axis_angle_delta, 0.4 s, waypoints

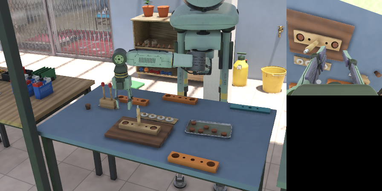R 662 -362 152, 0 0 -100, 0 -100 0, 46. Base. Camera 1984 62 826, -88 -22 -42, -21 98 -6

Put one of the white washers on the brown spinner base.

position: -1.8 2.9 6.5; rotation: 0.02 -0.02 -1.00 12.6
base: 0.0 0.0 0.0
